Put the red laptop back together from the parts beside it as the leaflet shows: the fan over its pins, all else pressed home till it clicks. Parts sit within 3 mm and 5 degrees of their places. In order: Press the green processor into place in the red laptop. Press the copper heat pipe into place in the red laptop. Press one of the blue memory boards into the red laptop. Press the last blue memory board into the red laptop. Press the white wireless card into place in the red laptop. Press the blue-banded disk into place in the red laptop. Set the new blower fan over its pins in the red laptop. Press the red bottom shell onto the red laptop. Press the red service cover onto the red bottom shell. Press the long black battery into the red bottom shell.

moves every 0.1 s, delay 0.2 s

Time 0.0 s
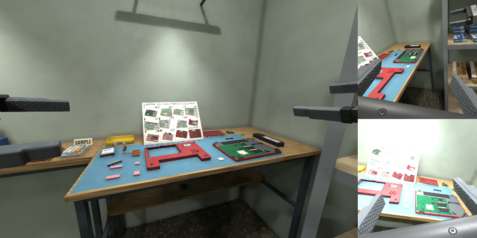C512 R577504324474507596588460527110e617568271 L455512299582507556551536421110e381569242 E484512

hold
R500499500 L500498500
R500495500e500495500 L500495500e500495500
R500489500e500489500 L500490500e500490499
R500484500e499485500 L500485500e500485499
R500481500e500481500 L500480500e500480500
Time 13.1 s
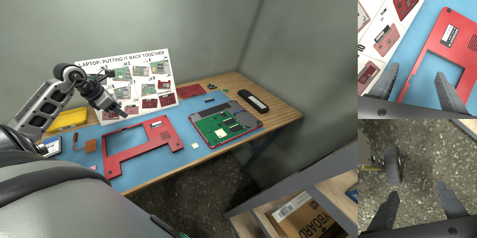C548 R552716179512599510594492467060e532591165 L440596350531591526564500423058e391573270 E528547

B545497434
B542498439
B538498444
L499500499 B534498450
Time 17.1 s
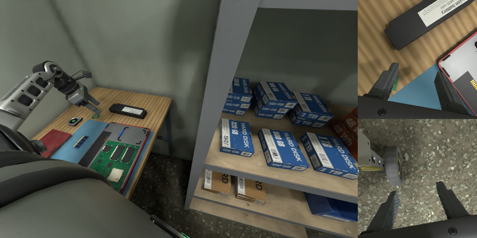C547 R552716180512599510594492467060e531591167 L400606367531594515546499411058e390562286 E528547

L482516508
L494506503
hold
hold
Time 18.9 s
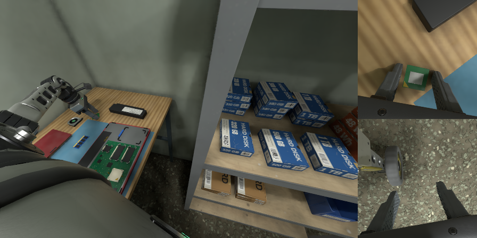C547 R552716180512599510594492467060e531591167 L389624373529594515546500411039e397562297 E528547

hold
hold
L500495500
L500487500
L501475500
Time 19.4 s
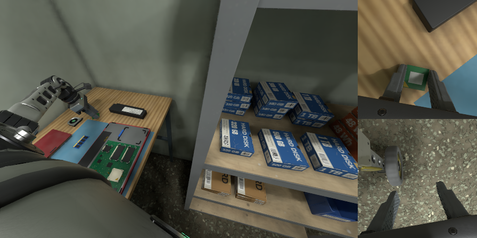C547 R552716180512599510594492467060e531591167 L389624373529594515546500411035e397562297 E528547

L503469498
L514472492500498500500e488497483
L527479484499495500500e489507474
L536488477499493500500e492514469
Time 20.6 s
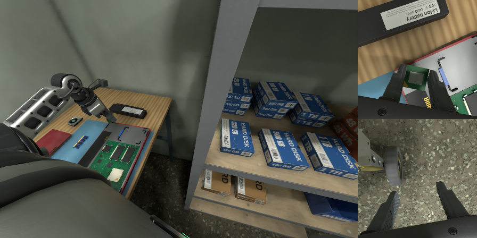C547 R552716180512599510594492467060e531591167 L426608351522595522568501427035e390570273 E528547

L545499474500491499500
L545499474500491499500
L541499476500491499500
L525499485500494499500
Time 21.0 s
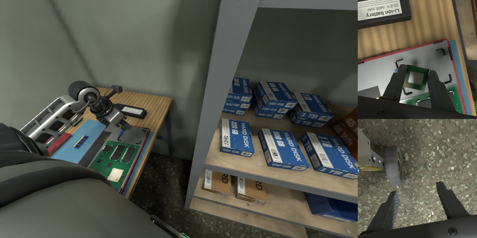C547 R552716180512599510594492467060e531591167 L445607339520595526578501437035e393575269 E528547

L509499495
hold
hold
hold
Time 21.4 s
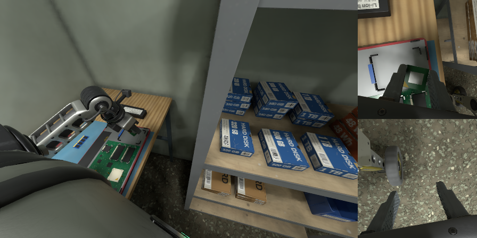C547 R552716180512599510594492467060e531591167 L454607334519594527582500443035e396578270 E528547

hold
B500500502
B500500509
B499500518
B499500527
L499500500 B498500536
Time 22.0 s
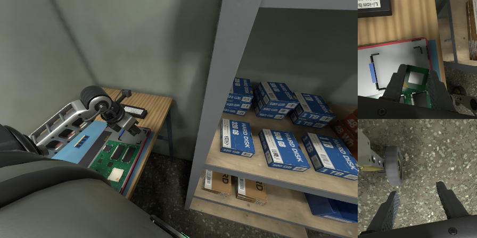C547 R552716180512599510594492467060e531591167 L454607334519594527582500443035e396578270 E528547

L499500500 B498500545
B498500553
B498500559
R500500501 L500500500 B497500565
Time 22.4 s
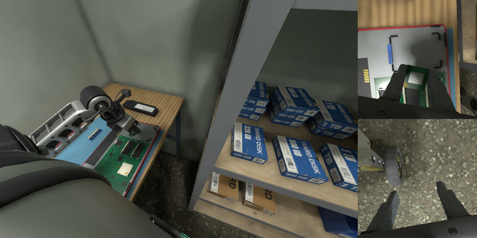C547 R552716180512599510594492467060e531591167 L454607334519594527582500443035e396578270 E528547

B497500570
L499500499 B497500575
B497499578
B497499579
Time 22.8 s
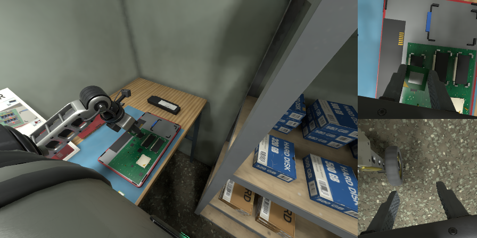C547 R552716180512599510594492467060e531591167 L454607334519594527582500443035e396578270 E528547

B497500580
R501500500 B497500580
B497500579
R500500500 B497500576
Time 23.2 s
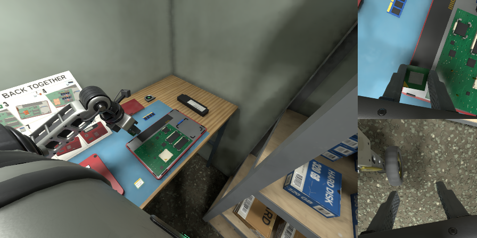C547 R552716180512599510594492467060e531591167 L454607334519594527582500443035e395578270 E528547

B497500572
B497500568
B497500562
B497500556
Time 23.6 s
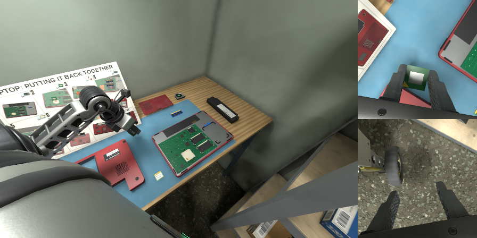C547 R553716180512599510594492467060e531591167 L454607333519594527582500443035e396578270 E528547

B498500548
B499500540
L501500501 B499500532
R500500499 B499500523
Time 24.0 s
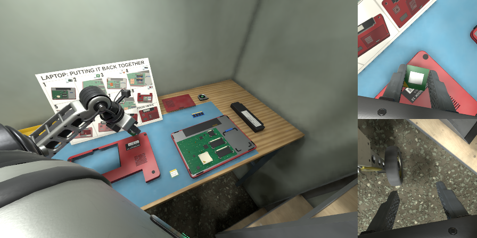C547 R553716180512599510594492467060e531591167 L454607334519594527582500443035e396578270 E528547

B499500513
L501500500
hold
hold
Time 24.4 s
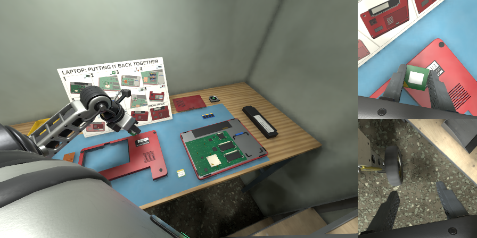C547 R552716180512599510594492467060e531591167 L454607334519594527582500443035e396578270 E528547

hold
L511500500500497500500
L523500501499493500500
L537500502498488500500
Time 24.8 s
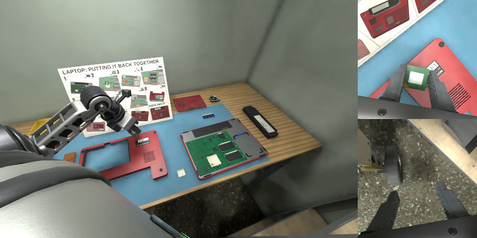C547 R552716180512599510594492467060e531591167 L454607334519594527582500443035e396578270 E528547

L548500502498485500500e530510546
L553500500499484500500e535506550
L552500497499483500500e540504546
L552501493499483500500e546505539
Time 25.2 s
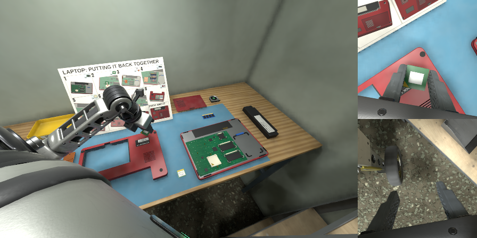C547 R553716180512599510594492467060e531591167 L469607334513595528590500457035e405582284 E528547

L551501488499484500500e549504533
L550501482499484500500e550503528
L548501478500483500500e551500524
L546501475500483500500e549489527
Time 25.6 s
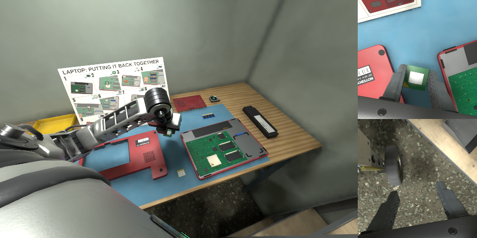C547 R552716180512599510594492467060e531591167 L492608331505595529598501481035e424584302 E528547

L545502473500484499500e548478530
L544502472501483499500e551474527
L544502472501483500500e555476518
L542504473500485500500e555483506
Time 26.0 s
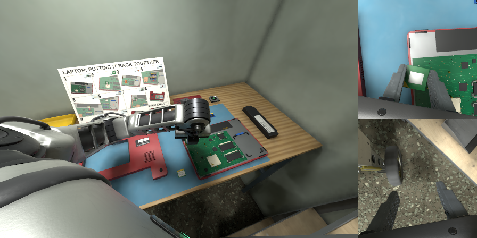C547 R552716180512599510594492467060e531591167 L512608321497595531600501507035e446579314 E528547

L539508475500487499500e548491496
L525516483500492499500e529495496
L511522492e511496499
L503516499500500499500e501498501
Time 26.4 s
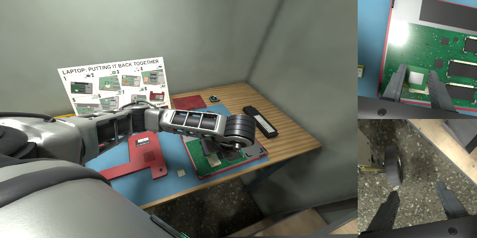C547 R552716180512599510594492467060e531591167 L530610309490595531596501529035e470572317 E528547

L501505500
hold
hold
L499503500
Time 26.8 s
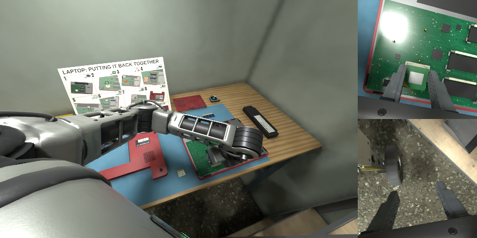C547 R552716180512599510594492467060e531591167 L534616307490594531595500532035e473570317 E528547

L499506501e500497502
L500507501e501494504
L500506500e501494503
L500505500e501495503
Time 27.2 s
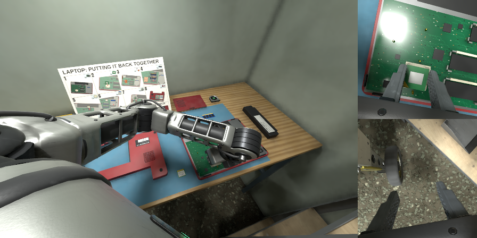C547 R552716180512599510594492467060e531591167 L533618308490594531595500531035e472570318 E528547

L500505500e501495503
hold
hold
hold
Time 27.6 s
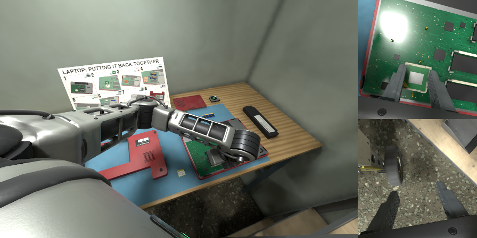C547 R552715180512599510594492467060e531591167 L533620308490594531595500532035e473568319 E528547

L500501500
L500500500500499500514e501495503
L500500500500499500510
hold
L500499500
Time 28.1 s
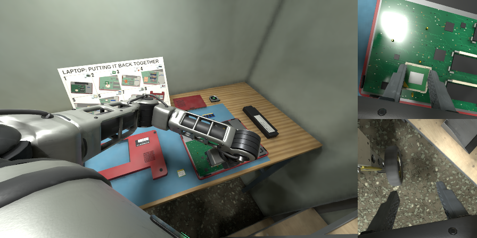C547 R553715180512599510594492467060e531591167 L533619308489594531595500532048e473566320 E528547

hold
L500495500500501500500
L500492500500501500462e501491504
L500494501e501491504
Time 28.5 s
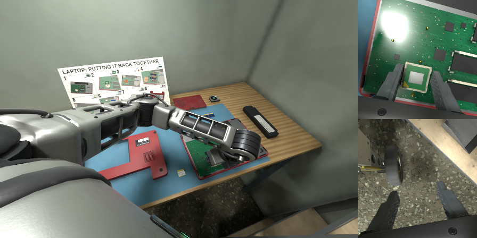C547 R552715180512599510594492467060e530591167 L533619308489595531595500532045e473566320 E528547

hold
hold
L500501500
L500504500
L500507500e501497501
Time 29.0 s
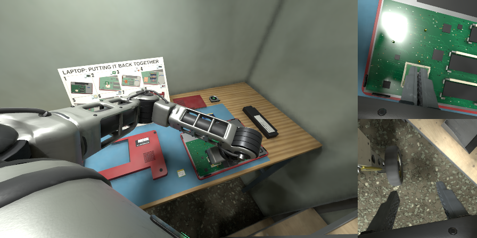C547 R552716180512599510594492467060e531591167 L533617308490595531595500531003e474564321 E528547

L500507499e502494503
L500505500e502494503
L500506500
hold
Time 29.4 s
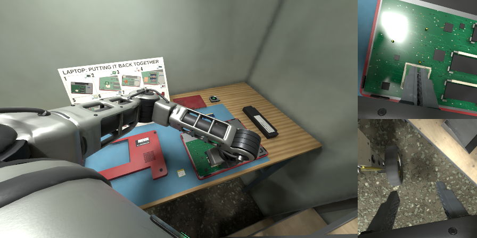C547 R553716180512599510594492467060e531591167 L533619308490594531595500532003e474562322 E528547

hold
L500498500
L499490500
L495477502e496486507
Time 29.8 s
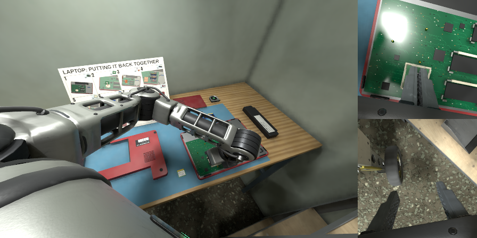C547 R553716180512599510594492467060e531591167 L533619308490594531595500532003e475561322 E528547

L487471504500500500506e491475513
L472481509e475479515
L457494513500500500505
L449499515
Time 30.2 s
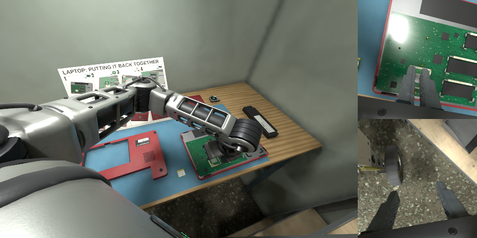C547 R552716180512599510594492467060e531591167 L529610309490594531595500531009e472555325 E528547

L448500516500500500504
L449500516
L449500516500500501505
L449500516
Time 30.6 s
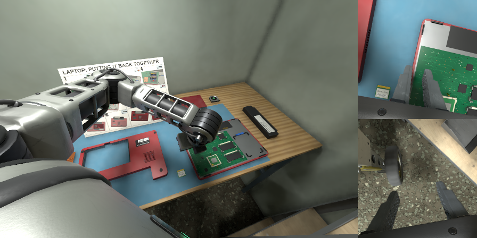C547 R552716180512599510594492467060e531591167 L510609315491595531595499531018e451552329 E528547

L449500515500500501504e442483487
L449500514
L448500513500500500505
L448501510
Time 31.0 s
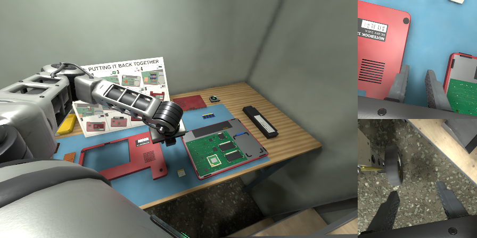C547 R552716180512599510594492467060e531591167 L485609323490594531595500531027e425546326 E528547

L447500507500500500504
L447500505
L447500504500500501505
L447500502
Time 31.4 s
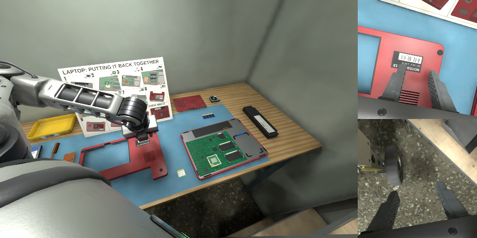C547 R552716180512599510594492467060e531591167 L462609327490595531595499531036e400539312 E528547

L446500500500500500504
L446500498e476479444
L447500495500500500505
L448500491
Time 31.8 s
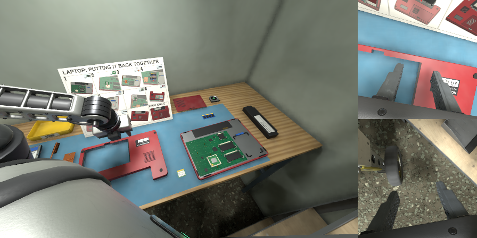C547 R552716180512599510594492467060e531591167 L439609328490595531595500531045e384529290 E528547

L447500488500500501504
L448500486
L449500484500500500505
L449500484
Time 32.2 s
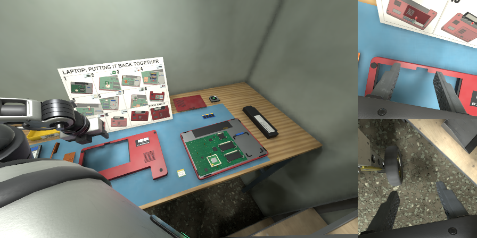C547 R552716180512599510594492467060e531591167 L415609324490594531595500530054e378519266 E528547

L450501484
L455509485
L463515488
L478512493
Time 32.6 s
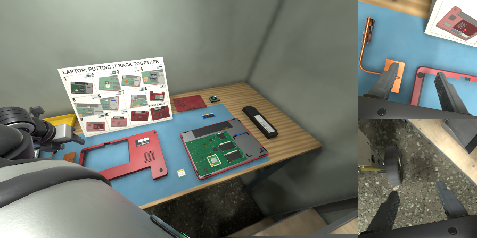C547 R552716180512599510594492467060e531591167 L393610316490594531595500530059e381508252 E528547

L493504498500500500505
hold
hold
L500500500500500501497
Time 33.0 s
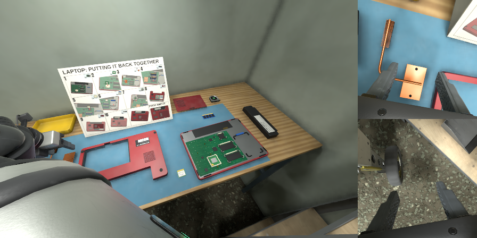C547 R552716180512599510594492467060e531591167 L386614314491594531595499530064e381506251 E528547

hold
hold
L500513500500500500489
L500525499500501500500
